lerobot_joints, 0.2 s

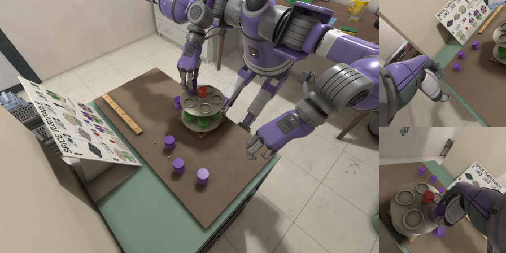R joints 145 31 -96 126 71 -75 80, 457 7 184, 0 0 -100, 94 33 0, 34, tips 15 21 124, 24 69 126, 6 70 125, -10 42 56. L joints 144 80 -95 102 97 -66 0, 526 360 204, 0 0 -100, -92 39 -1, 50, tips 15 -14 125, 24 -79 126, 7 -80 126, -10 -41 66. Torso joints 309. Base. Camera 845 431 652, -41 -47 -79, -73 68 -3
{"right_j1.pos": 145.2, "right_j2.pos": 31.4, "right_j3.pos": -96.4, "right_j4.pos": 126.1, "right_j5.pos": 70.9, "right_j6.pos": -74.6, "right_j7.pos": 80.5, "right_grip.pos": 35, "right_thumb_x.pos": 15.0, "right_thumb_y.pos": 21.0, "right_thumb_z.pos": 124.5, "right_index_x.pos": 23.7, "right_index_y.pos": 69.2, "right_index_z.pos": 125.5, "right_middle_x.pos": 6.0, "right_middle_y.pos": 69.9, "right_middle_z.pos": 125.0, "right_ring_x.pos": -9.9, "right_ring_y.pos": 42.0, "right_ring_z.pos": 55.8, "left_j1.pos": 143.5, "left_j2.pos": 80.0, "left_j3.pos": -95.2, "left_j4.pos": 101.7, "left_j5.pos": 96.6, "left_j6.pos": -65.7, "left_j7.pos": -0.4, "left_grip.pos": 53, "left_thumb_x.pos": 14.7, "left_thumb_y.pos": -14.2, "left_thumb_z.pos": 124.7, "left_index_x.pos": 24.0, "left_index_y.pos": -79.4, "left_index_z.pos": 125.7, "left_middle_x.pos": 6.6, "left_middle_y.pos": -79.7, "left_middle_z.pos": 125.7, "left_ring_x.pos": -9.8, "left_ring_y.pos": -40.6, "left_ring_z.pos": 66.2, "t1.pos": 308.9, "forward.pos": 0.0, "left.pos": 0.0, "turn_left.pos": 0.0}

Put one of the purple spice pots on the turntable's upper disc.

{"right_j1.pos": 145.2, "right_j2.pos": 31.4, "right_j3.pos": -96.3, "right_j4.pos": 126.7, "right_j5.pos": 70.8, "right_j6.pos": -74.8, "right_j7.pos": 81.0, "right_grip.pos": 19, "right_thumb_x.pos": 16.0, "right_thumb_y.pos": 33.4, "right_thumb_z.pos": 122.3, "right_index_x.pos": 22.7, "right_index_y.pos": 62.6, "right_index_z.pos": 124.3, "right_middle_x.pos": 6.0, "right_middle_y.pos": 65.8, "right_middle_z.pos": 124.1, "right_ring_x.pos": -9.9, "right_ring_y.pos": 41.7, "right_ring_z.pos": 56.5, "left_j1.pos": 143.6, "left_j2.pos": 80.0, "left_j3.pos": -95.2, "left_j4.pos": 101.8, "left_j5.pos": 96.6, "left_j6.pos": -65.7, "left_j7.pos": -0.4, "left_grip.pos": 52, "left_thumb_x.pos": 14.8, "left_thumb_y.pos": -13.9, "left_thumb_z.pos": 124.7, "left_index_x.pos": 24.0, "left_index_y.pos": -79.6, "left_index_z.pos": 125.7, "left_middle_x.pos": 6.5, "left_middle_y.pos": -79.8, "left_middle_z.pos": 125.7, "left_ring_x.pos": -9.8, "left_ring_y.pos": -40.6, "left_ring_z.pos": 66.3, "t1.pos": 308.9, "forward.pos": -0.2, "left.pos": 0.2, "turn_left.pos": 0.0}
